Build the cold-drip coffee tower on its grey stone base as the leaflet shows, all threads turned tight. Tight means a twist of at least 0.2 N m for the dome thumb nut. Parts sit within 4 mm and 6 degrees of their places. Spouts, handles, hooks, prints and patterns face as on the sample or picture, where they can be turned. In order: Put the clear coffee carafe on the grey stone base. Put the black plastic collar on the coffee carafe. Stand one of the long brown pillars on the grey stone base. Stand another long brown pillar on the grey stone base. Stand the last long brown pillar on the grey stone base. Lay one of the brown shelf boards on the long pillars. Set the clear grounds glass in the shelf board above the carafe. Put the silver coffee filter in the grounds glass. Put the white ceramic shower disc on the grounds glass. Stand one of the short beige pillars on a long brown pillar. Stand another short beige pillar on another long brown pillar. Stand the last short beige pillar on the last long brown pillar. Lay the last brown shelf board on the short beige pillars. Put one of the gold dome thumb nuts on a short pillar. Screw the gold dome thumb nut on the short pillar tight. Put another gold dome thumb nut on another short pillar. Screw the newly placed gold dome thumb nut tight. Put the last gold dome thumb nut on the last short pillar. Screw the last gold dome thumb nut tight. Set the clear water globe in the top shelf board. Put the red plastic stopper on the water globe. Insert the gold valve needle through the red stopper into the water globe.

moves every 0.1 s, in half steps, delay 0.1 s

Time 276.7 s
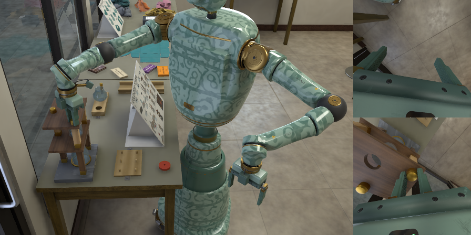C535 R406690507500600500572500431025e428646575 L566722448500600499574500432110e631645473

R500500500500522500500
R500500500500514500500
hold
hold
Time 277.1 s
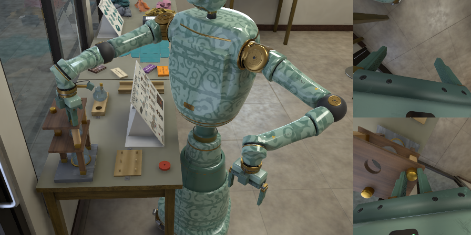C535 R406690507500600500565500424025e428646575 L566722448500600499574500432110e631645473

R502500501500510500500
R502500501500518500500
R500500500500522500500
R500500500500520500500
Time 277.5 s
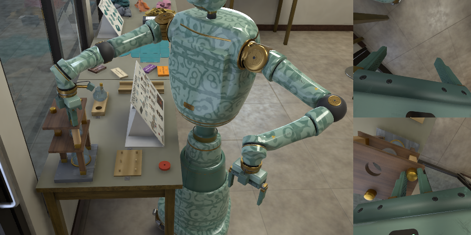C535 R406690507500600500556500417024e428646575 L566722448500600499574500432110e631645473

R500500500500512500500
hold
R502500501500502500500
hold
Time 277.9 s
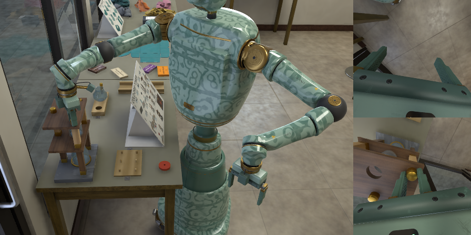C535 R406690507500600500552500414024e428645575 L566722448500600499574500432110e631645473

hold
R500500500500510500500
R500500500500520500500
R500500500500522500500
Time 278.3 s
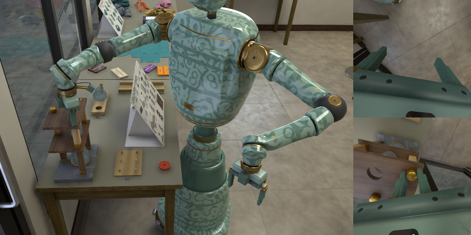C535 R406690507500600500547500412024e428645575 L566722448500600499574500432110e631645473

R502500501500522500500
R502500501500516500500
hold
hold
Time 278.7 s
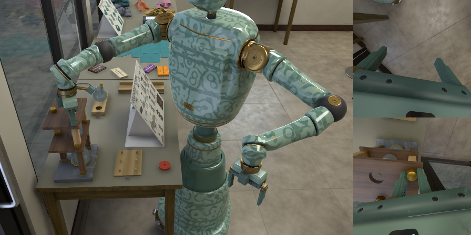C535 R406690507500600500537500407024e428645575 L566722448500600499574500432110e631645473

R502500501500502500518
hold
hold
R500498500
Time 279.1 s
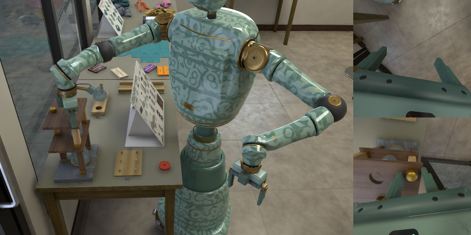C535 R406690507500600500536500407042e428645575 L566722448500600499574500432110e631645473

R500496500
R500486500
R499472502
R498458508498498499500
R494450517500496500500
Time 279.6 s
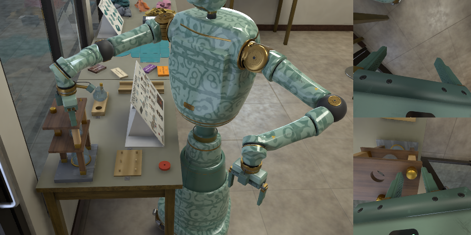C535 R406686507500600500536500407042e427642575 L566722448500600499574500432110e631645473

R488458539500492500500
R479472565500490500500
R474486585500486500500
R470496596500484500500
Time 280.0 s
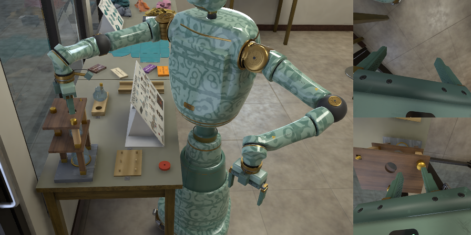C535 R403678517499600500542500409042e421640588 L566723448500600499574500432110e631645473

R468500602500484500500
R468502602501482498500e483516593
R469502601501482498500
R469504601501482498500
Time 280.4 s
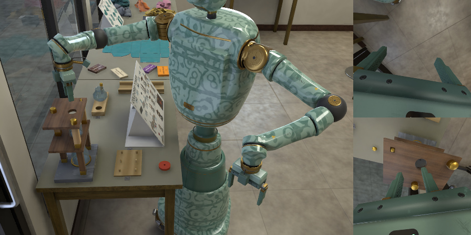C535 R397678536499600499552500414042e417642603 L566722448500600499574500432110e631645473

R467510600501482498500
R468520598503480499500
R472536593502480501500
R475554583500480500500
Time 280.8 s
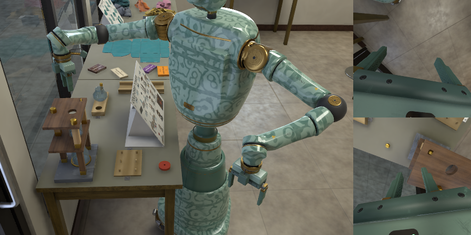C535 R389681560500600499565500424042e418645626 L566722448500600499574500432110e631645473

R479570569500482500500
R482582557500482500500e520536545
R485590544500480500500
R487596537500480500500
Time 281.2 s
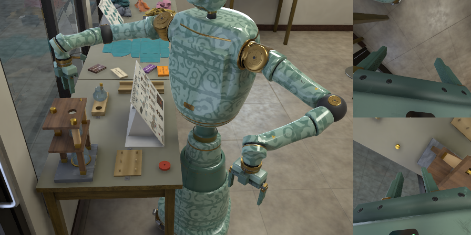C535 R385697574500600499575499434042e422652637 L566722448500600499574500432110e631645473

R489598533500482500500
R493598531500482500500
R491596530500482500500
R491596530500482500500
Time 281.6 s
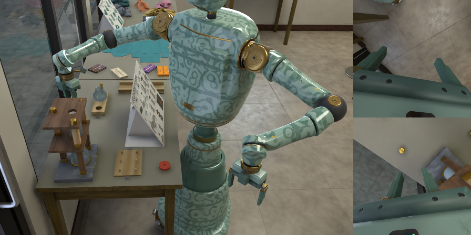C535 R382716581500600499583499444042e425658639 L566722448500600499574500432110e631645473

R492598528499484502500
R492598528499484502500
R494592522500486500500
R495580516500488500500
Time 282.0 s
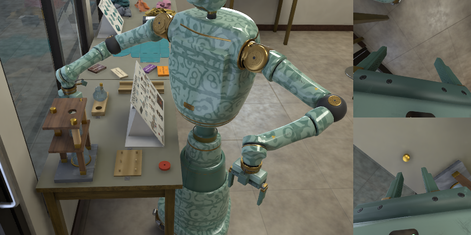C535 R380740588501600499590499457042e429668637 L566722448500600499574500432110e631645473

R498558508501492503500
R499536502
R501516498
R501504498
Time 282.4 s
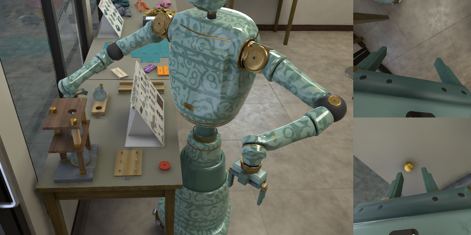C535 R380752589500600500592500461042e430672634 L566722448500600499574500432110e631645473

hold
hold
R494510506500498500500
R489522510
